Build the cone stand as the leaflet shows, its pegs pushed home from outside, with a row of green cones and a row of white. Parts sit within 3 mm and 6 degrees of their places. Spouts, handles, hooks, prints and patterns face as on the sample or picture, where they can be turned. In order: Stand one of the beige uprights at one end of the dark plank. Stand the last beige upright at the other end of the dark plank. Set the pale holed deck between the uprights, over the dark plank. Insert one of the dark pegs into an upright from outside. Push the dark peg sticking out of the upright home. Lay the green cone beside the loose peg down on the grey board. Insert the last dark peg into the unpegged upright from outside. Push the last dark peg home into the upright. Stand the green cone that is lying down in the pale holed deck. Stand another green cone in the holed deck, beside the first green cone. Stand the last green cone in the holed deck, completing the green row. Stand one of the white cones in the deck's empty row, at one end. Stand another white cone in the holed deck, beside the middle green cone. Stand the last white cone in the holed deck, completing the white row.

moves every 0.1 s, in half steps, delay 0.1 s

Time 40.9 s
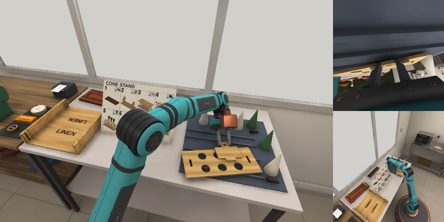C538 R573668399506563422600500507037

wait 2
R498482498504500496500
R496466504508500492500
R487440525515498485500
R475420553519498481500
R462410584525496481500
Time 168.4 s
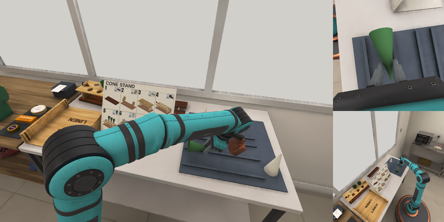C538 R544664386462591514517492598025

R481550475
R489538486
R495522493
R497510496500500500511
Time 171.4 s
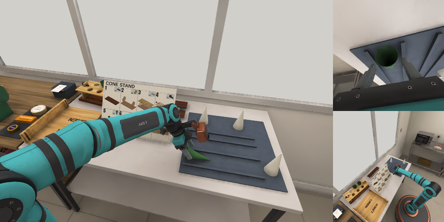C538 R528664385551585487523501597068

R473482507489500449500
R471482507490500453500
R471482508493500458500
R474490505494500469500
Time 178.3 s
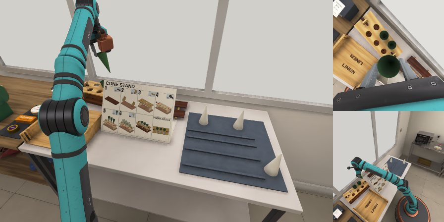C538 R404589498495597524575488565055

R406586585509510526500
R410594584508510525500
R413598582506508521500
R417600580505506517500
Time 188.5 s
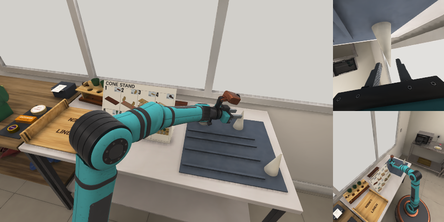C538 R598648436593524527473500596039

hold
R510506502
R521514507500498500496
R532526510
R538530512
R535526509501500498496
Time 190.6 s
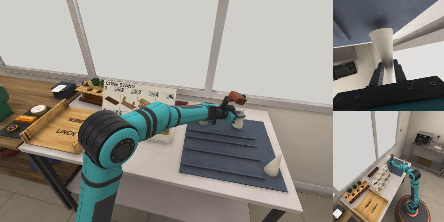C538 R602647435591533527473497596026

R441478446502502548500
R439486446502502550500
R437492446502502552500
R435496444503502552500
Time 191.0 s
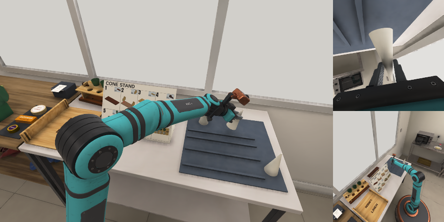C538 R595645428582551526476490596026

R432498444503504554500
R430500443501504553500
R430500442500506555500
R429502443501506555500
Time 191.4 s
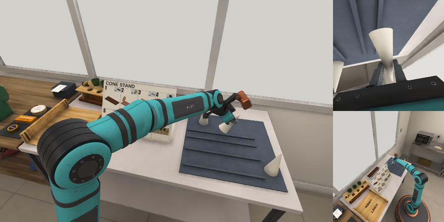C538 R584645418563573525483482597026

R428504442500506555500
R429504442499508554500
R428504439498508554500
R429508441497508554500
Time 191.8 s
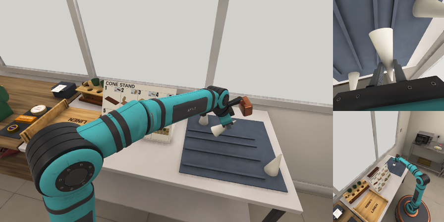C538 R575646410544587523490479597026

R430512439496510554500
R431516441493510554500
R431520440493510552500
R432524440492510552500
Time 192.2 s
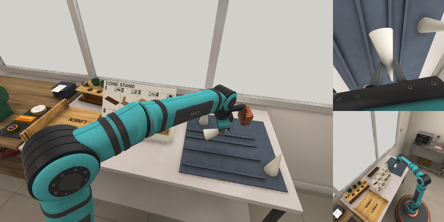C538 R563649400516597519502480598026

R434530444491510552500
R435536445491510553500
R440544448490510553500
R443550451489510553500
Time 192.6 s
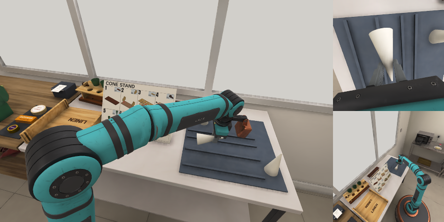C538 R554653393493599516510485598026

R444558450488512552500
R443564449486510550500
R448566451488508540500
R456566459491506530500
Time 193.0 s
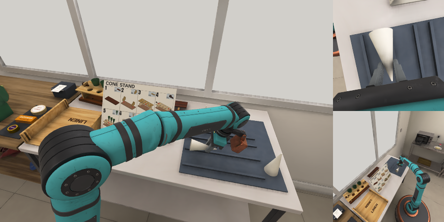C538 R545663385466593511519496598026

R471558473
R483546485
R492528491
R497514496498500500510
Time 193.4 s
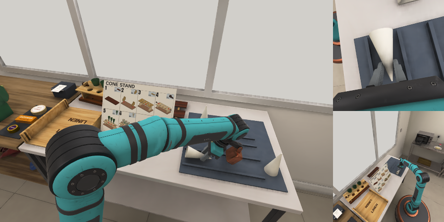C538 R542672382459591509521500598026

hold
R498498498500500500500
hold
hold
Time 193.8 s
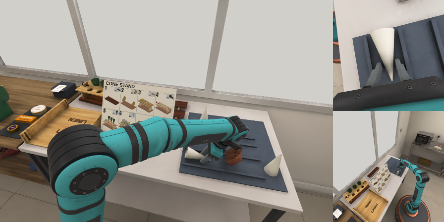C538 R542672382459591509521500598036

hold
hold
hold
R500486498499500496500
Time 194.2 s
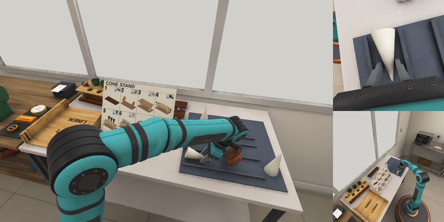C538 R542672382459591509521500598036

R498476498498500492500
R490472502496500480500
R480476504494500471500
R475484507490500459500
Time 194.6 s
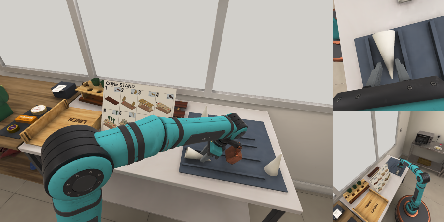C538 R541670382463593508521500598036

R473488506489500453533
R473490506488502449500
R475488505490502449500
R475490505489502449500
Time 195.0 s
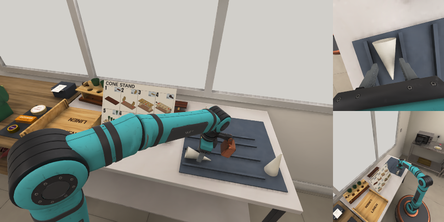C538 R537668383486599502521501598067

R475488507489500449500
R473488508488500447500
R473488506488500447500
R473486506488500447500
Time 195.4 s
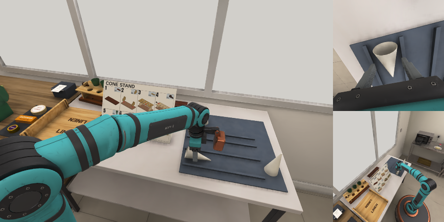C538 R534667384513599496522501598069

R473486506490500449500
R473486506490500449500
R473484507490500449500
R473486507489502447500
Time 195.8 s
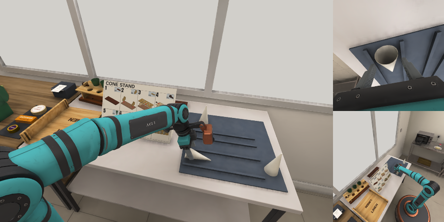C538 R530665385539591490523501597069

R473484507489502447500
R473484507489500447500
R471482508489500449500
R471482508492500453500
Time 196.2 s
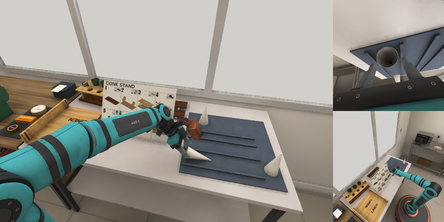C538 R525663386565574483524501597069

R469484508493500458500
R475490507494500469500
R481494505496500478500
R488498501497500488500
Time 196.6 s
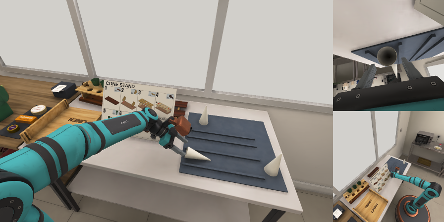C538 R521661387578559481524500597069

hold
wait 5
R499500498
hold
hold
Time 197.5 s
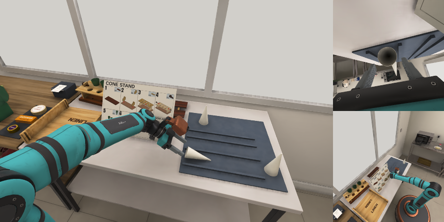C538 R521661388579558481524500597069

R509508495
R517518493500502500496
R523530492
R523536492499502498496
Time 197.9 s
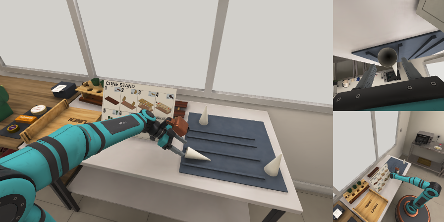C538 R522663387579558481524500597065

R519534493
R515526494500500500496
R509516495500500500500
R505508496500500500496
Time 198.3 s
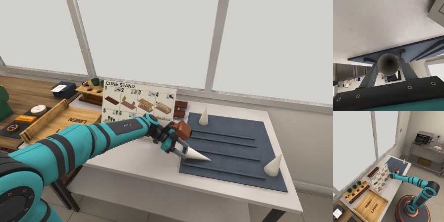C538 R525668386579557480525500597057

R501502498
hold
hold
R501486498503500497496
R500468500507500494500
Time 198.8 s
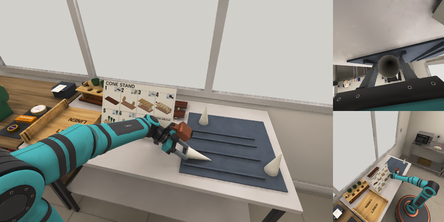C538 R526669386580557480525500597055

R492432509512500490500
R482400518514498490500
R471376529515498494500
R462364536512496499500
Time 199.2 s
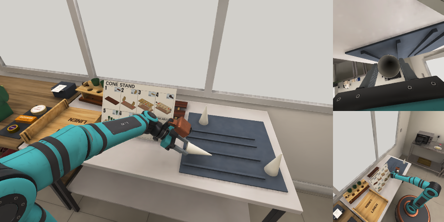C538 R524657388582554484524493597055

R455358541508494506500
R453358542503490512500
R452358544501488518500
R449358544498486523500
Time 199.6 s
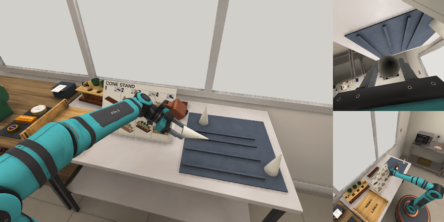C538 R517636395580559488521491597055

R449360545496486526500
R447362547496484528500
R445364548496482529500
R440366550495482529500
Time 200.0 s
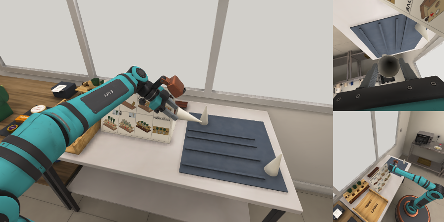C538 R509615402572569493514496599055

R432370556495480531500
R426378563494480531500
R419386570494480533500
R414394576493480533500
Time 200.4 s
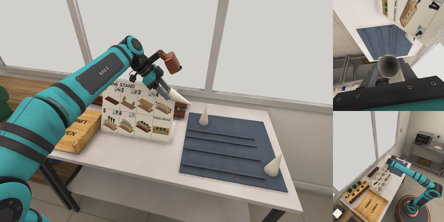C538 R499596412560580497504500600055

R405406582494478534500
R399418587495478534500
R392432594496476534500
R387446598495476536500
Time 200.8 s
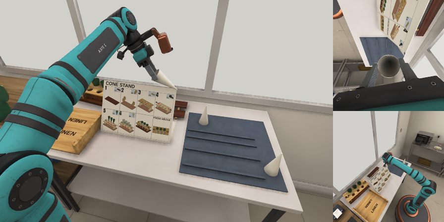C538 R484582425545589501492503600055

R383462603496476536500
R381476604494476536500
R378490606495476536500
R378500607496476536500
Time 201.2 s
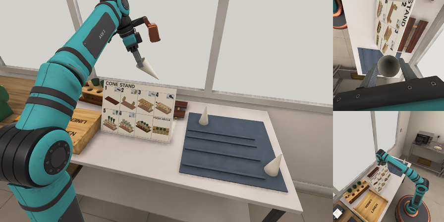C538 R466577441528596503479503598055

R377512607496476536500
R379520606495476536500
R380530605496476536500
R381538602495476536500
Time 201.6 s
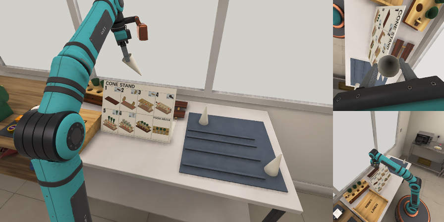C538 R450579455512599503467501594055

R385550599496476535500
R388560597495476535500
R393572593494476534500
R397584588492478534500
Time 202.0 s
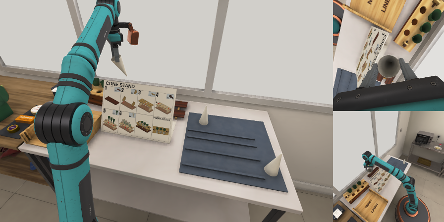C538 R430587472491600500454496588055

R403596580492480532500
R410604573489482531500
R416610569486484527500
R422612566483488523500
